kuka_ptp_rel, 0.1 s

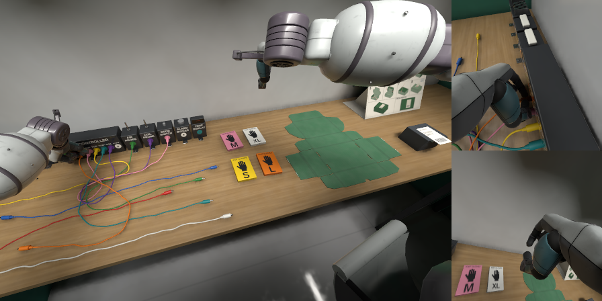R joints 128 76 -102 130 -142 88 -91, 662 -420 369, 29 -19 -94, 77 -53 35, 6, tips 24 40 133, 26 78 136, 9 54 93. L joints 88 32 -73 59 48 -71 124, 964 308 36, 34 -39 -86, -12 -92 37, 0, tips 22 -43 133, 27 -71 136, 9 -55 79. Torso joints 489. Base. Head -27 47. Camera 181 -36 654, 61 -31 -73, -45 -89 0

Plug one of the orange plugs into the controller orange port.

R: GRIP(5.8)
L: PTP_REL {A1 0.09, A2 0.48, A3 0.16, A4 0.71, A5 0.08, A6 -0.40, A7 0.02}
L: GRIP(0.2)
